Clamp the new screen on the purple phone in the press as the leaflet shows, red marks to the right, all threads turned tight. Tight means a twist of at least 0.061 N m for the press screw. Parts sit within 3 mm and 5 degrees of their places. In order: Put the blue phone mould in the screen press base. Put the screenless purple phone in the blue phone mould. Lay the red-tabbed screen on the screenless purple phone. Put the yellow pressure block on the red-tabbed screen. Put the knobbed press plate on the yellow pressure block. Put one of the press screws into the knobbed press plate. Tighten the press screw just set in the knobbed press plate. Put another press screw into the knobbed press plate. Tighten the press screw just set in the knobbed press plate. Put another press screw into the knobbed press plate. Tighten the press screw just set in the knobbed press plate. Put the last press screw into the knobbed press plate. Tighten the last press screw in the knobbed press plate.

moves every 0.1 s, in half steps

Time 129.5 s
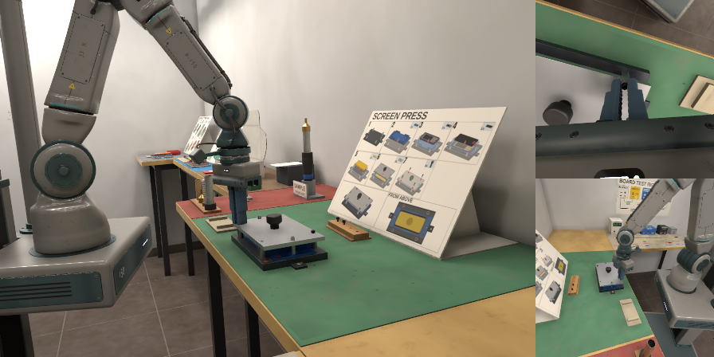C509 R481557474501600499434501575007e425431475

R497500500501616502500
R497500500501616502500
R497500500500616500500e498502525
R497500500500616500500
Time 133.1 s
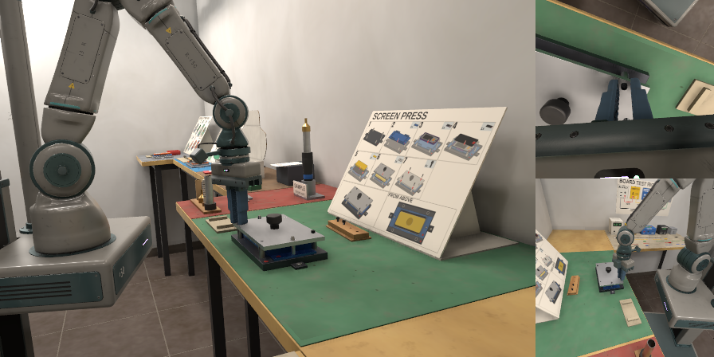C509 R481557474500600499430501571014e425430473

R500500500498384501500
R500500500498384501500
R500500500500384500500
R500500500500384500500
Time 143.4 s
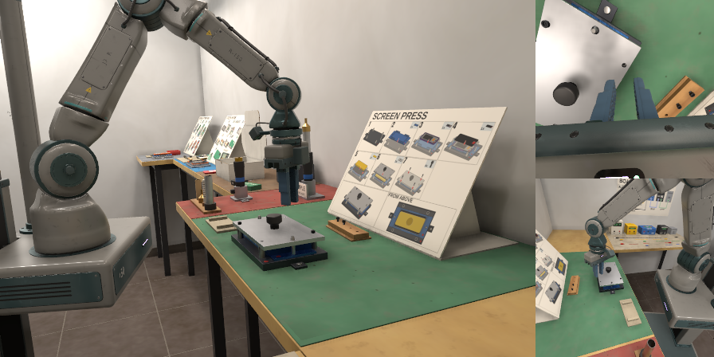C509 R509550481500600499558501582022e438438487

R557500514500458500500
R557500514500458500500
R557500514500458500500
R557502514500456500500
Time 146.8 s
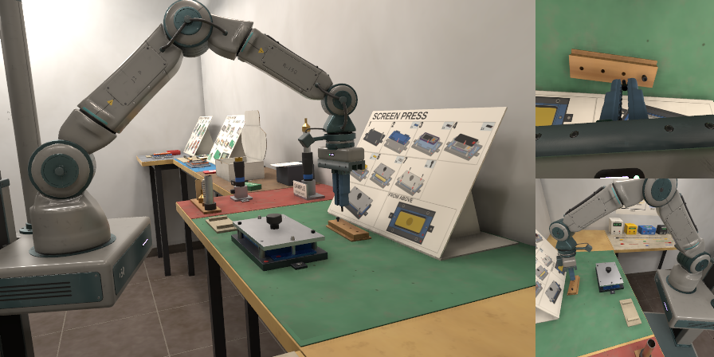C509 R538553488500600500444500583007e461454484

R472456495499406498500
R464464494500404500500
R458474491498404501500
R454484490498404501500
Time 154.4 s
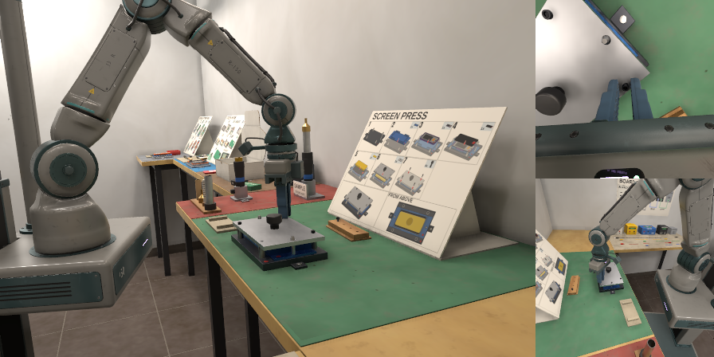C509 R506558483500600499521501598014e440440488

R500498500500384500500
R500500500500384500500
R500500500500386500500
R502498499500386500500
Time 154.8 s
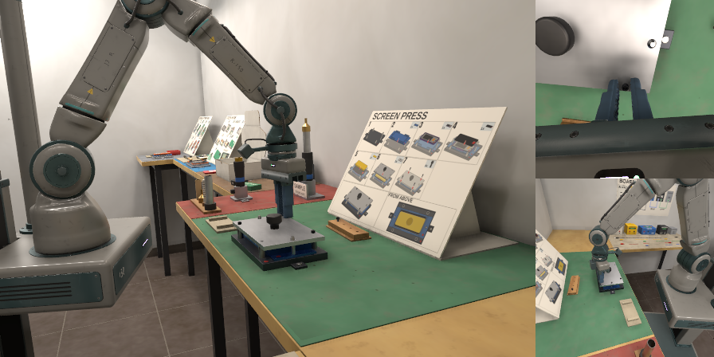C509 R506557483500600499439500579014e441439481

R500498500500384500500
R500500500500384500500e504498478
R500500500500384500500
R500500500500384500500
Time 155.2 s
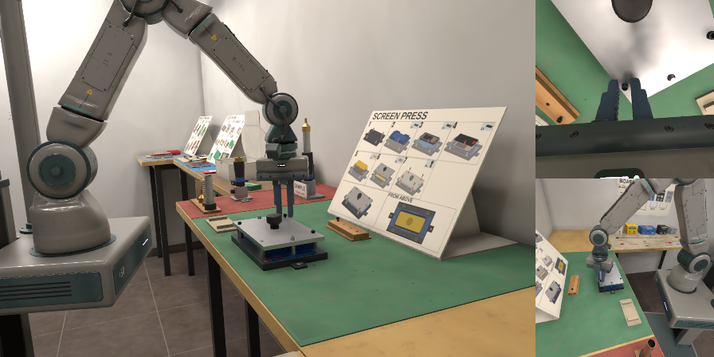C509 R506557483500600499400500503014e442438475

R502500499500384500500
R500500500500384500500
R500500500500384500500
R499500498500386500500
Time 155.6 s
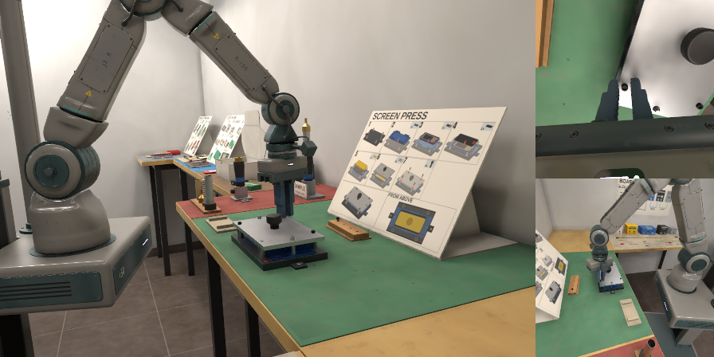C509 R506557483500600499434499425014e444438468

R500500500500400500500
R500498500500418500500
R500498500500452500500
hold
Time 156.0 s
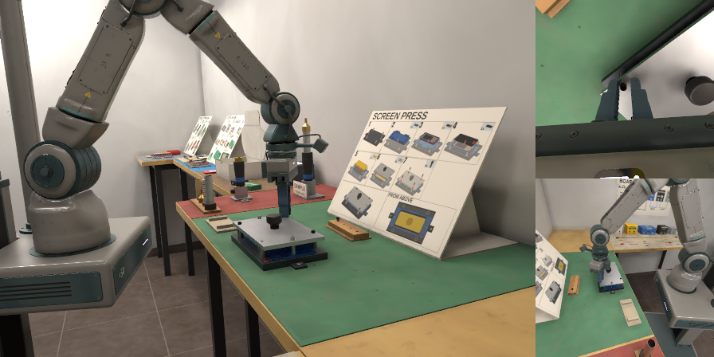C509 R506557483500600499477499403014e444439464

hold
Re498500507
hold
hold
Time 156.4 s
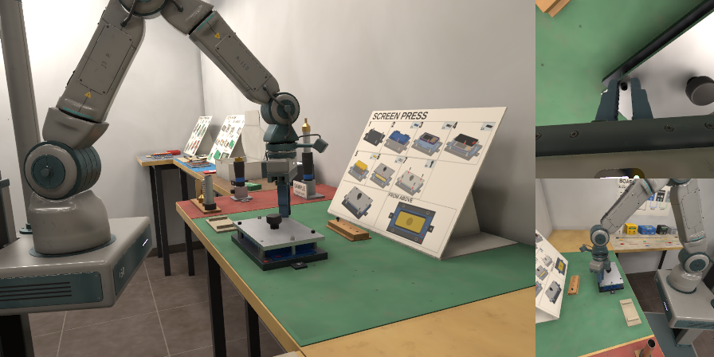C509 R506557483500600499477499403014e444439465

R502500499500534500486
R500500500500570500500
R499500498500594500500
R499500498500608500500
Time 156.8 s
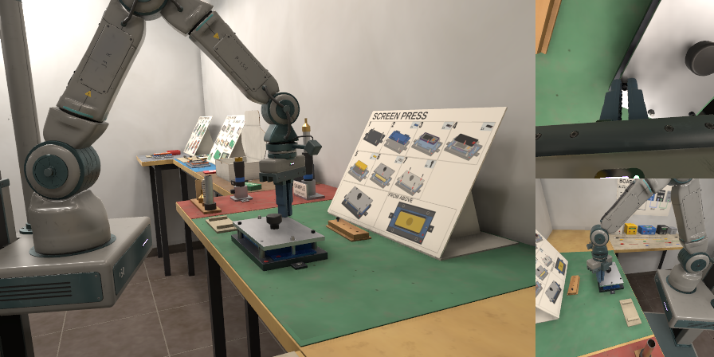C509 R506557483500600500430499429007e444438467

R499500498500616500500
R500500500500616500500
R500500500500616500500
R500500500500616500500e495500534
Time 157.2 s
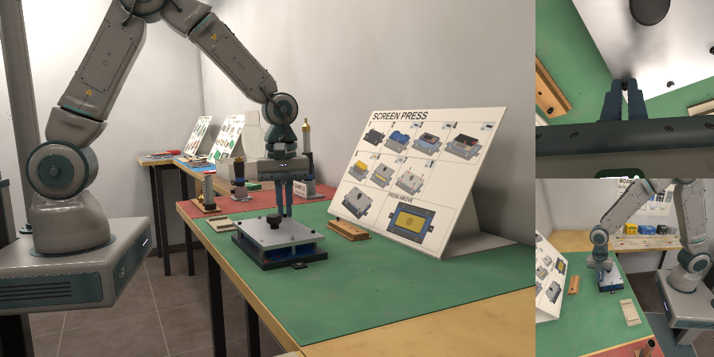C509 R506557483500600500400500498007e442438473

R500500500500616500500
R500500500500616500500
R500500500500616500500
R502500499500616500500
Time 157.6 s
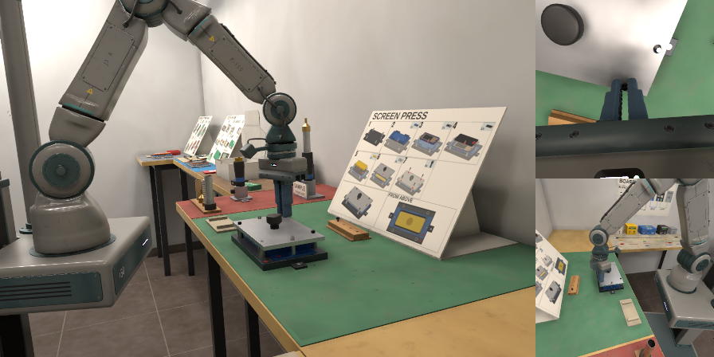C509 R506557483500600500443500582007e441438480

R502502499500616500500
R502502499500616500500
R502502499500616500500e496508538
R502502499500616500500
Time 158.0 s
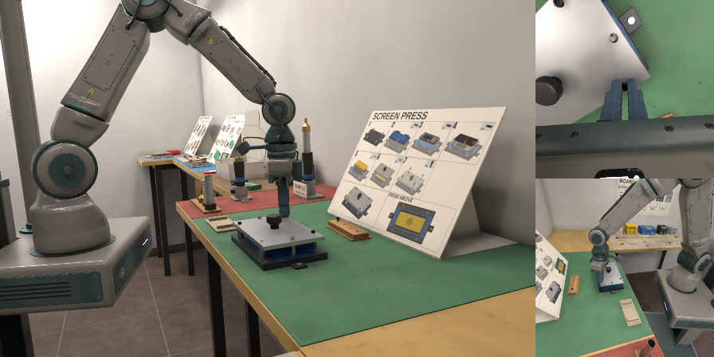C509 R506557483500600500517500599007e440439487

R502502499500616500500
R502502499500614500500
R500502497500614500500
R500502497500616500500
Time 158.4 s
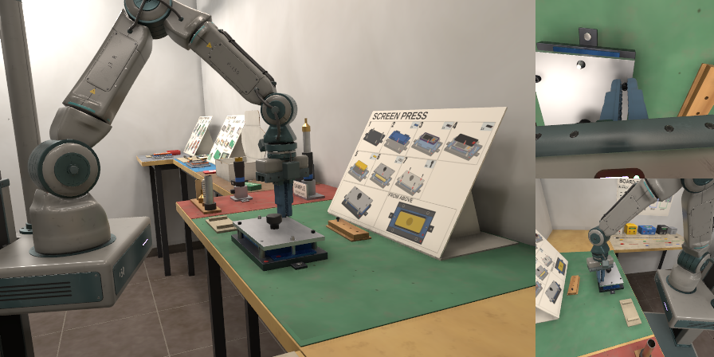C509 R506557483500600500586500551007e439441494

R500502497500616500500e497518545
R500502497498616501500
R500502497498616501500
R499502496500614500500
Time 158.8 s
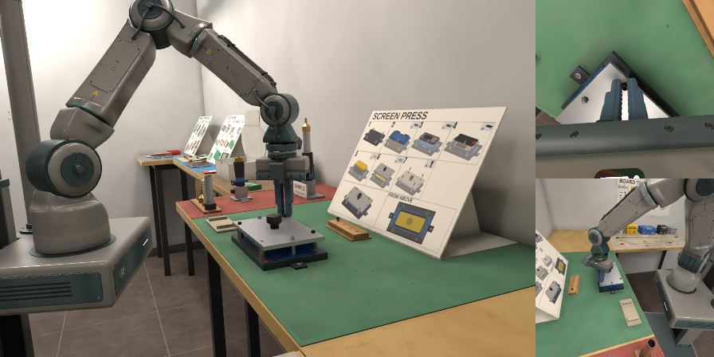C509 R506557483500600500590500456007e439445503

R499502496500602500500
R497502497498584501500
R497502497498548501500
R497502497498516501500
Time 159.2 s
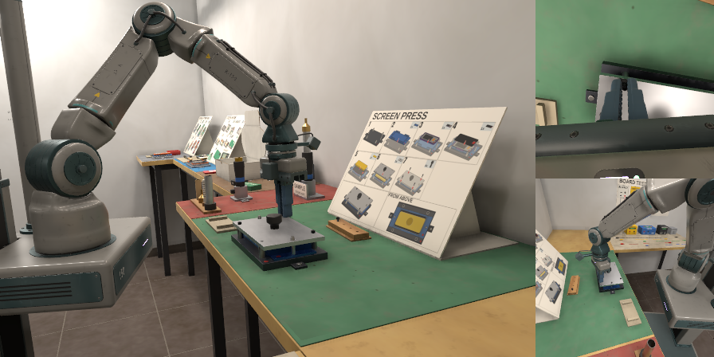C509 R506557483500600500558500419007e438448510

hold
hold
R497502497498464501510
R497502497498428501507
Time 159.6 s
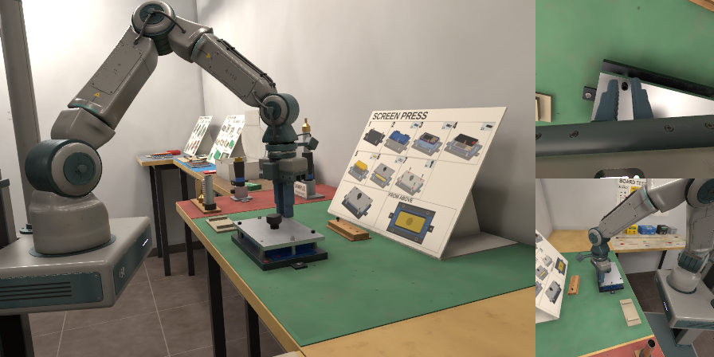C509 R506557483500600499571500429016e438448509

R499502498500404500500e504482468
R500500500500390500500
R500500500500384500500
R502498499500384500500
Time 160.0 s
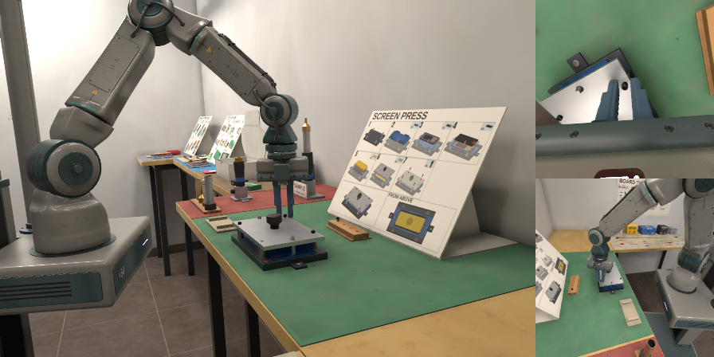C509 R506558483500600500600500504014e439444501

R500498500500384500500
R500500500500384500500
R500500500500384500500
R500500500500384500500
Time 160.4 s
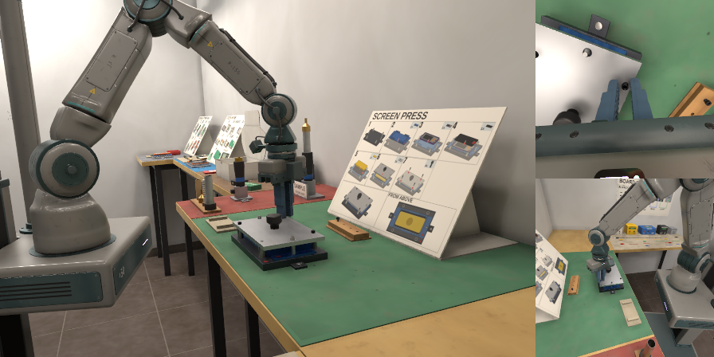C509 R506557483500600499561501579014e440441491

R500500500500384500500
R500500500500384500500e502494472
R500498500500384500500
R500498500500384500500
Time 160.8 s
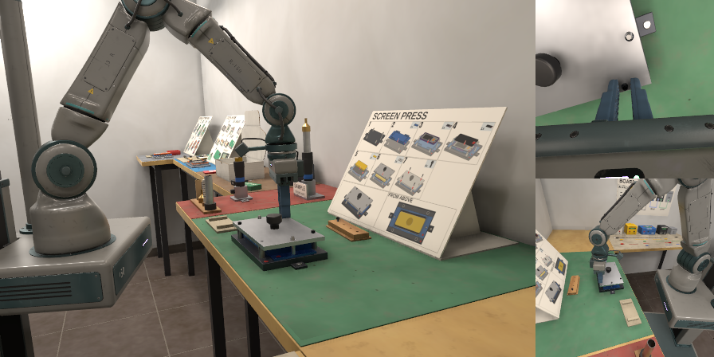C509 R506557483500600499478500597014e441439485

R500500497500386500500
R500500500500386500500
R498500501500384500500
R500500500500384500500
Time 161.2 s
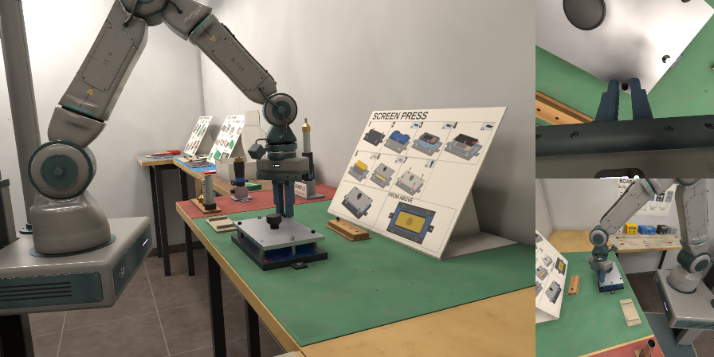C509 R506557483500600500411500545014e442438477

R502500499500384500500
R500500500500384500500
R500500500500384500500e503500479
R500500500500384500500
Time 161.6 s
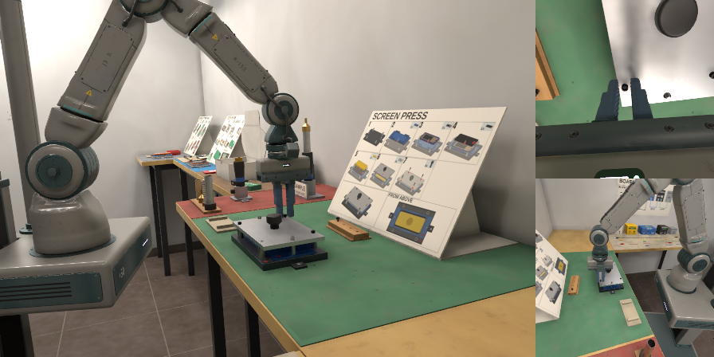C509 R506557483500600500404499471014e443438472

R500500500500384500500
R499500498500388500500
R499500498500400500500
R500500500500416500500
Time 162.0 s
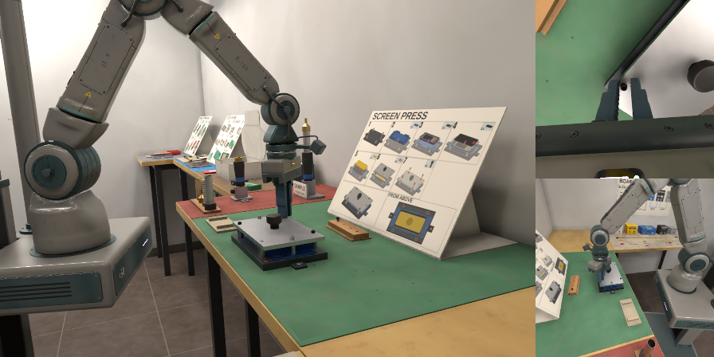C509 R506558483499600499464499407014e444439466

R500500500500452500500
R500498500500484500500
hold
hold
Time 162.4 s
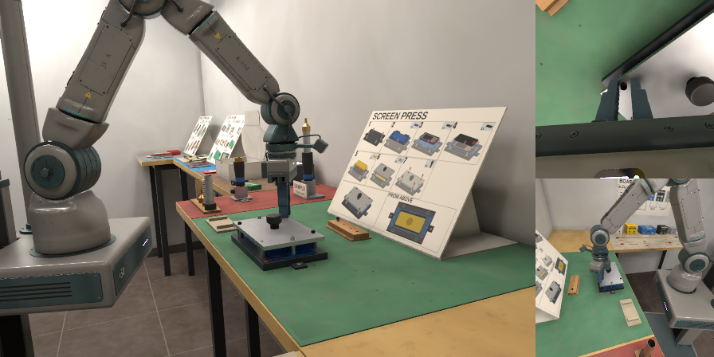C509 R506557483499600499478499402014e444439464

R500500500502536499486
R500500500502572499500
R500500500500594500500
R499500498498608501500
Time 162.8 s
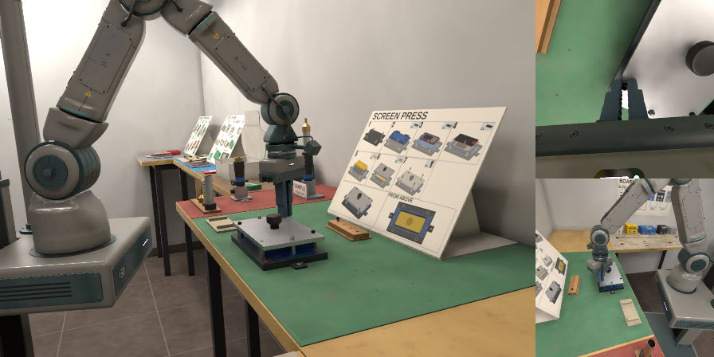C509 R506557483500600500430500429007e443438467

R499500498500616500500
R500500500500616500500e495498534
R500500500500616500500
R500500500500616500500
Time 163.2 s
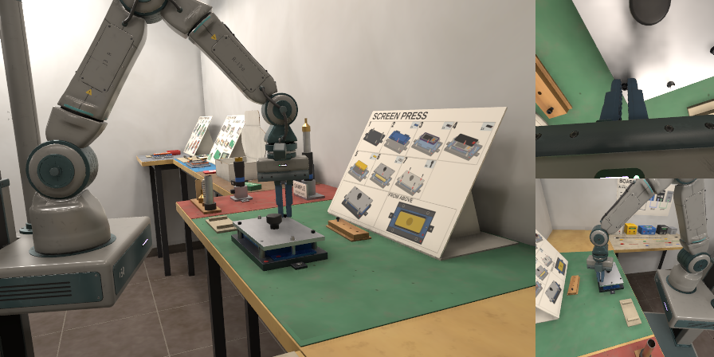C509 R506557483500600500400500509007e442438474

R500500500500616500500
R500500500501616502500
R500500500501616502500
R502500499500616500500e496504535
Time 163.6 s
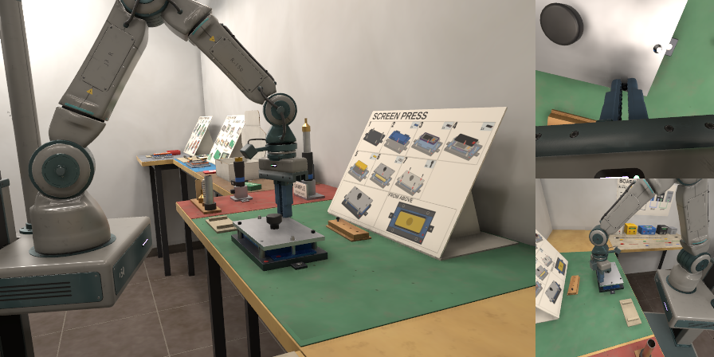C509 R506557483500600500443500582007e442438479

R502502499498616501500
R502502499500616500500
R502502499500616500500
R502502499500616500500
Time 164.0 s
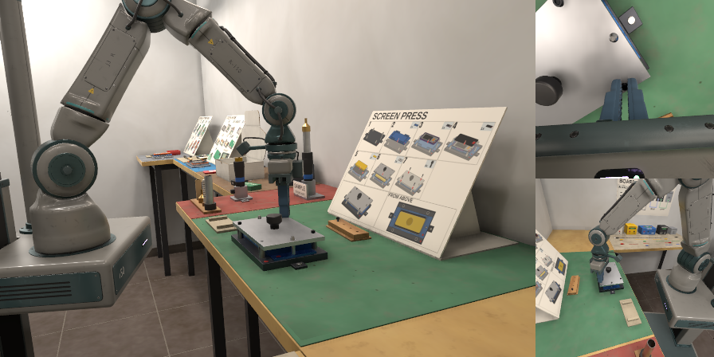C509 R506557483500600500517500599007e441439487

R502502499500616500500
R502502499500616500500e494512539
R500502497500616500500
R500502497498616501500
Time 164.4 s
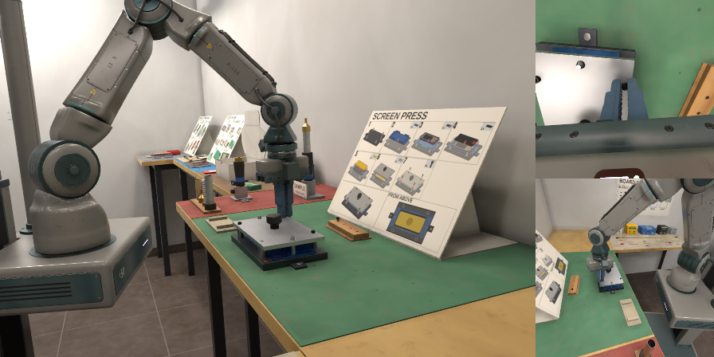C509 R506557483500600500586500550007e440442494

R500502497498616501500
R500502497498614501500
R499502498499614498500e496520548
R499502498499614498500
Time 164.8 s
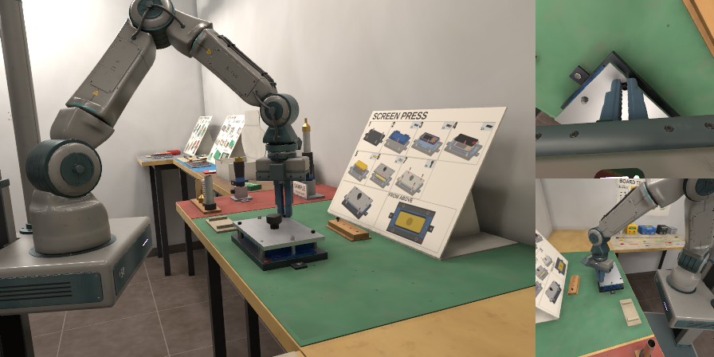C509 R506557483500600500590500456007e439445503

R499502498498602501500
R499502498498582501500
R499502498500548500500
hold
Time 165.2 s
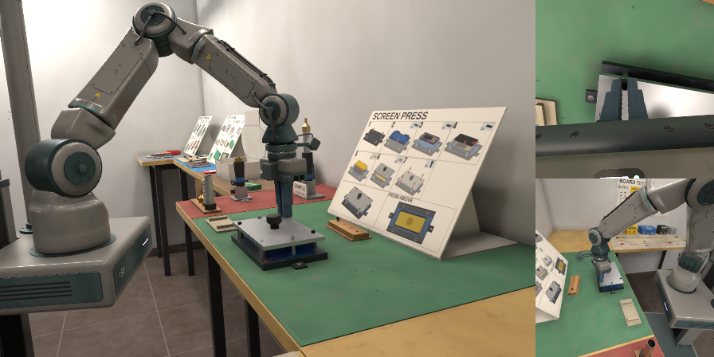C509 R506557483500600500558500418007e438449510

hold
R499502498498466501510
R499502498498430501507
R502502499500404500500
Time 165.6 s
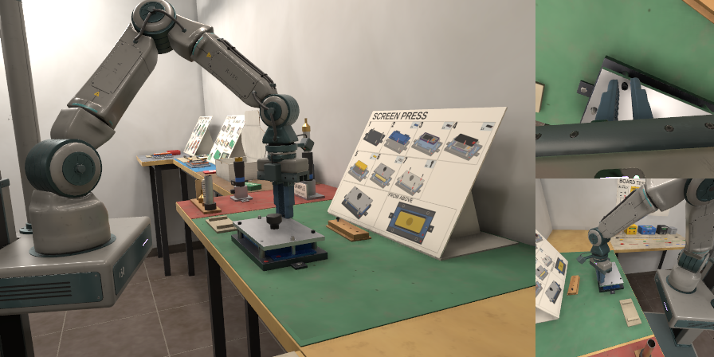C509 R506558483500600499582500442014e439447508

R500500500500390500500
R500498500500384500500
R500498500500384500500e503484461
R500498500500384500500
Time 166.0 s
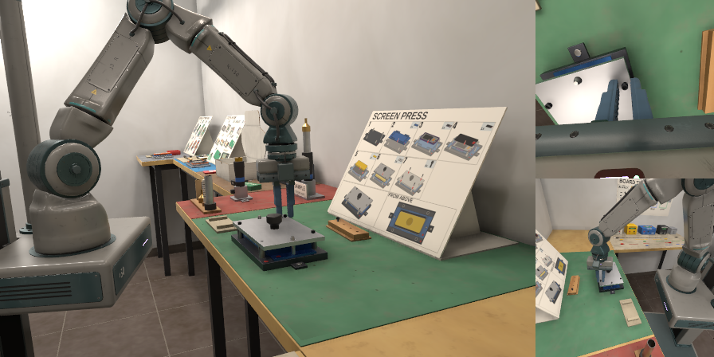C509 R506558483500600499597500526014e439443498

R500500500500384500500
R500500500500384500500
R500498500500386500500
R500498500500386500500
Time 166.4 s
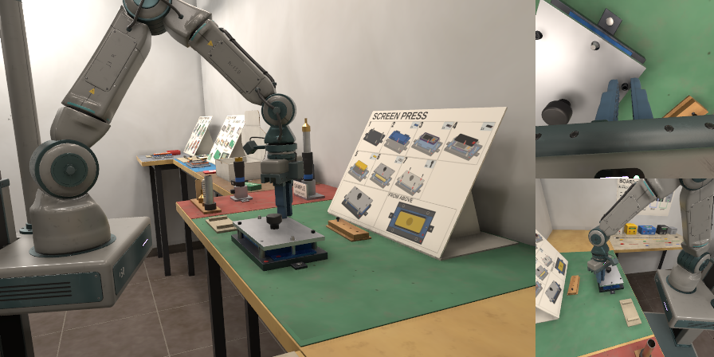C509 R506558483500600499552501585014e440440490

R500500500500384500500
R500500500500384500500e505496472
R500500500500384500500
R500500500500384500500
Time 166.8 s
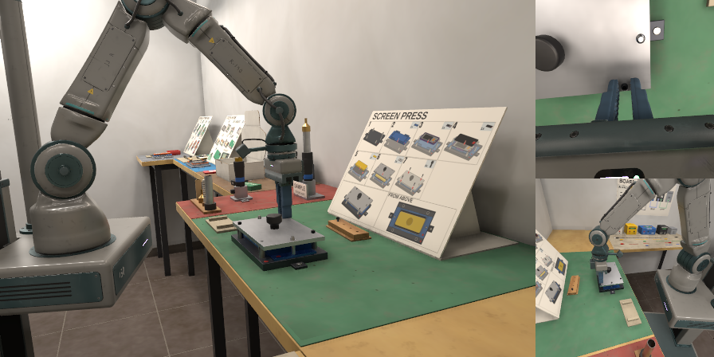C509 R506558483500600500457500590014e441439483

R500498497500384500500
R500498500500384500500
R500500500500384500500
R500500500500384500500
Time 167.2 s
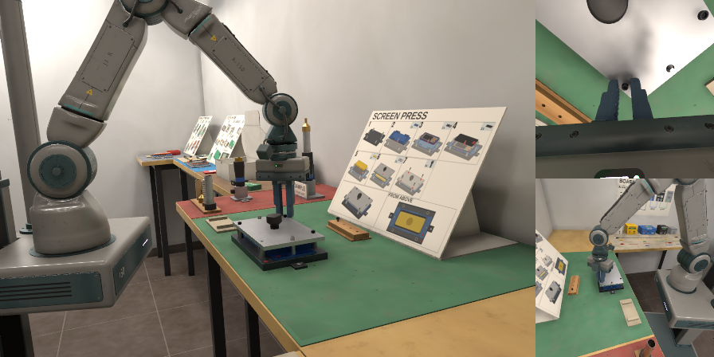C509 R506558483500600500403500525014e442438476

R500500500500384500500
R500500500500384500500e504500480
R500500500500386500500
R500500500500384500500
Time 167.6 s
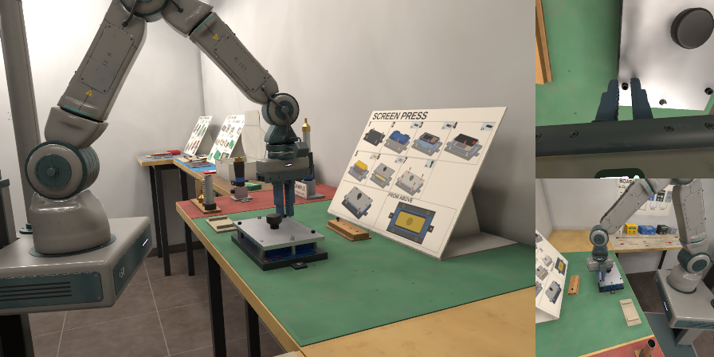C509 R506558483499600500413499451014e443438471

R500500497500386500500
R500500500500400500500
R500500500500418500500
R500500500500452500500
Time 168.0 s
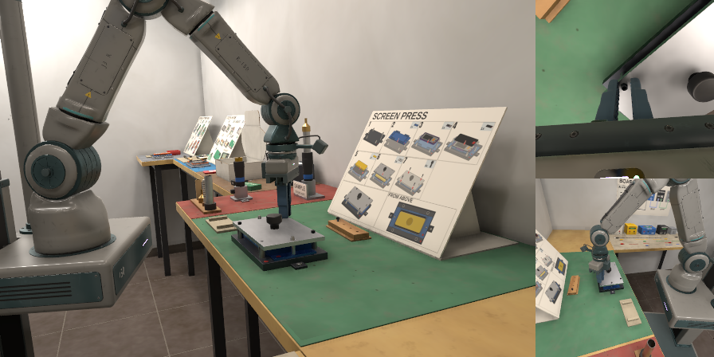C509 R506558483499600499475499403014e444439465

R500500500500484500500
hold
hold
R500500500502534499486
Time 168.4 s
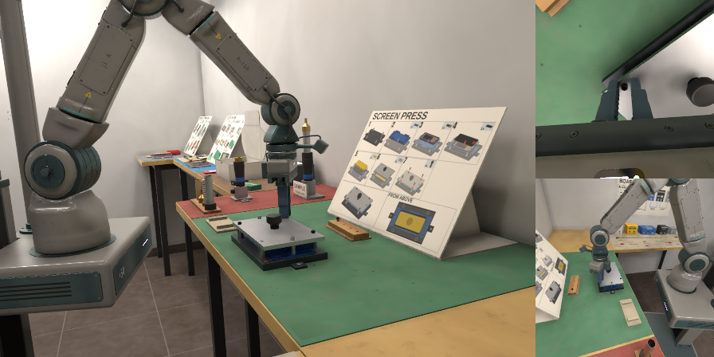C509 R506558483499600499474499403014e445439464

R500500500502570499500
R500498500500596500500
R499498498500610500500
R500498500500614500500
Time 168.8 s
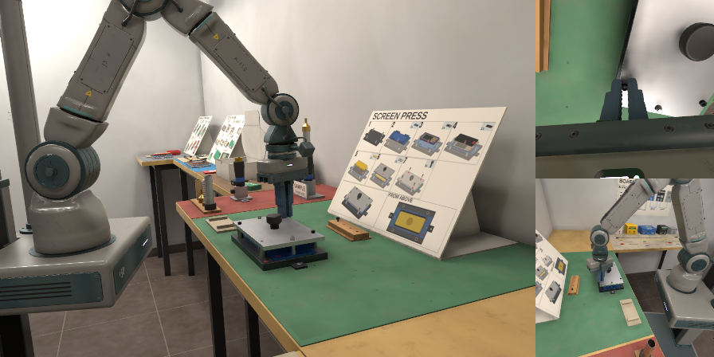C509 R506558483500600500416500446007e443438469

R500500500500616500500
R500500500500616500500e493500535
R500500500500616500500
R500500500500616500500
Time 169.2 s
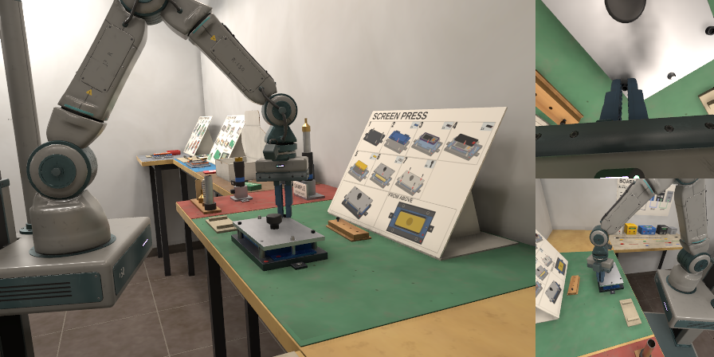C509 R506558483500600500405500530007e442438475

R500500500501616502500
R500500500501616502500
R500500500500616500500
R500500500498616501500
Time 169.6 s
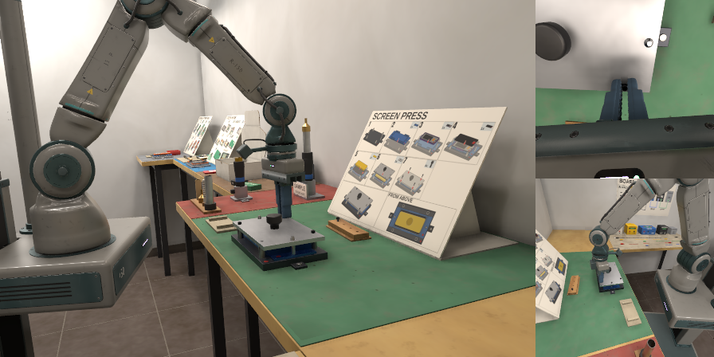C509 R506558483500600500463500593007e441439481

R502500499500616500500e497506537
R502500499500616500500
R502500499500616500500
R502500499500616500500
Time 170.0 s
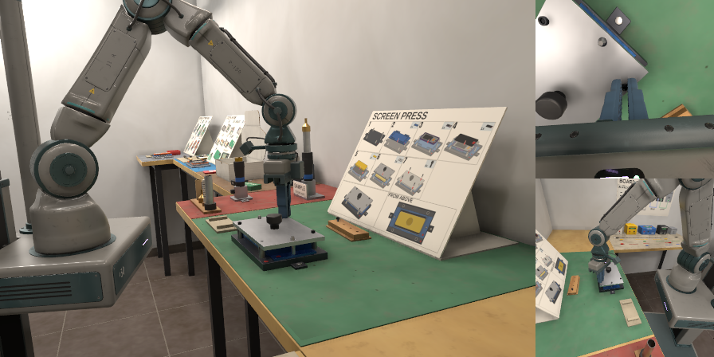C509 R506558483499600500548500588007e441440489

R502500499500616500500
R502500499500616500500
R502500499498616501500e495514544
R500500497498616501500
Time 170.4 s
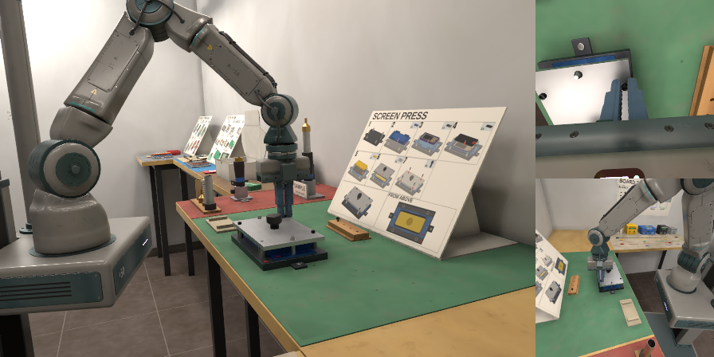C509 R506558483499600500598501520007e440442496

R500500497499614498500
R500500497499614498500
R500500497498614501500e496524551
R499500498498602501500
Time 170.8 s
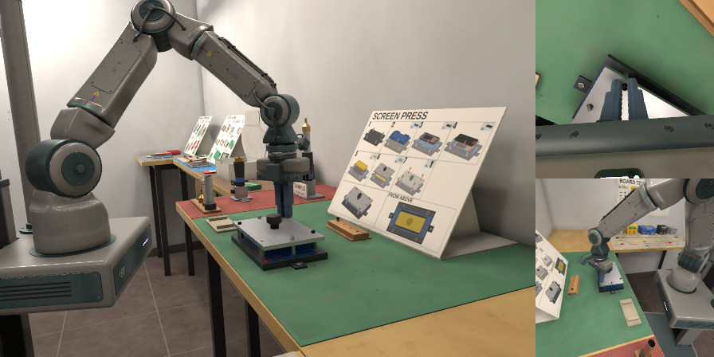C509 R506558483499600500579500439007e439446506

R499500498500582500500
R499500498500548500500
hold
hold
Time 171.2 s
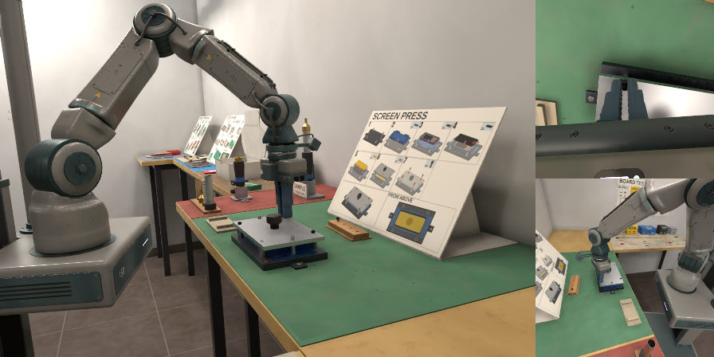C509 R506558483500600500558500418007e439449510

R499500498500500500500
R499500498500494500510
R499500498500466500507
R499500498500434500500
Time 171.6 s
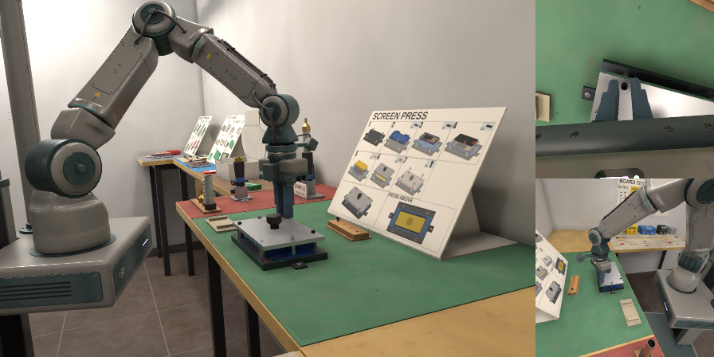C509 R506558483500600500571500430014e439448509

R500500500500406500500
R500500500500390500500
R500500500500386500500
R500498500500386500500
